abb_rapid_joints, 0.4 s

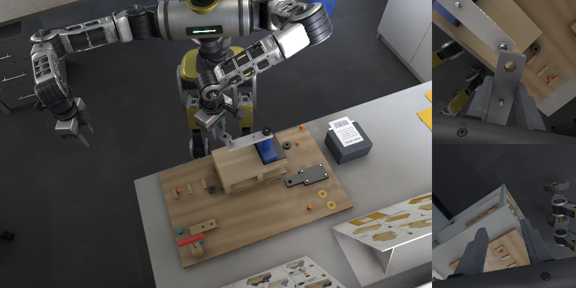R joints 104 67 -90 97 -83 103 120, 431 -366 303, 0 0 -100, -100 0 0, 44. L joints 122 17 -117 102 118 -70 122, 401 35 264, 1 0 -100, 76 -65 0, 29. Torso joints 440. Base. Camera 980 135 1109, -53 -10 -84, -3 99 -10
T_ROB_R: MoveAbsJ [104.5,67.5,-90.1,96.7,-82.7,102.6,119.8], vmax, fine, tool0;
T_ROB_R: g_MoveTo 43.7;
T_ROB_L: MoveAbsJ [122.3,16.7,-116.5,101.6,118.4,-70.2,121.8], vmax, fine, tool0;
T_ROB_L: g_MoveTo 29.1;
Set_torso [439.7];
Set_base [0.0,0.0,0.0];

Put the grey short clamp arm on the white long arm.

T_ROB_L: MoveAbsJ [120.5,19.9,-118.7,104.6,115.4,-67.9,122.0], vmax, fine, tool0;
T_ROB_L: g_MoveTo 9.9;
